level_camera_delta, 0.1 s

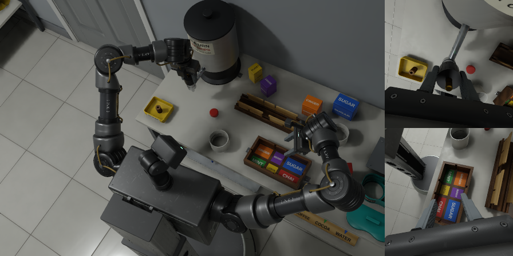R 79 1621 731, -53 85 5, 9 0 100, 50. L -293 1610 1068, 0 100 0, 92 0 -40, 43. Base. Camera 2540, -15 88 45, 99 17 0

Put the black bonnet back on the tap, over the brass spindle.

R500500500500500500500 L500508500500500500490 B500500500
